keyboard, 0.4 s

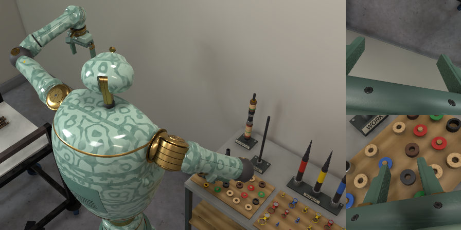R 219 1449 1105, 75 64 16, 22 -1 -97, 41. L -425 1058 1504, 0 100 0, -84 0 54, 110. Base. Camera 1536, -1 69 72, 100 1 0

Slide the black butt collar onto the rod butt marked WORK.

R> d6 f23 w2
